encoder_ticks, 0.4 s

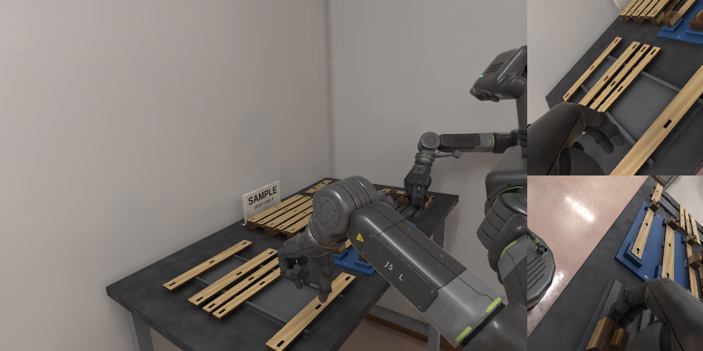R joints 95 83 -84 110 123 -75 -67, 386 -320 28, 1 0 -100, 0 100 0, 31, tips 15 23 124, 23 69 125, 7 69 126, -10 40 59, -21 40 54. L joints 121 110 -83 122 101 -79 -4, 335 452 129, 0 0 -100, -96 29 0, 41, tips 15 -19 125, 24 -75 126, 6 -75 126, -10 -40 66, -21 -39 60. Torso joints 171. Base. Camera 14 907 502, 65 -71 -27, -75 -66 -8
3128,2991,1097,3304,3448,1200,1288,31,15,23,124,23,69,125,7,69,126,-10,40,59,-21,40,54,3421,3305,1105,3434,3193,1150,2007,41,15,-19,125,24,-75,126,6,-75,126,-10,-40,66,-21,-39,60,171,0,0,2048

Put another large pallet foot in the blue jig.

3164,2959,1136,3313,3456,1165,1363,16,17,43,119,22,59,122,6,58,122,-10,41,57,-21,41,52,3421,3305,1105,3434,3193,1150,2007,41,15,-19,125,24,-75,126,6,-75,126,-10,-40,66,-21,-39,60,171,0,0,2048
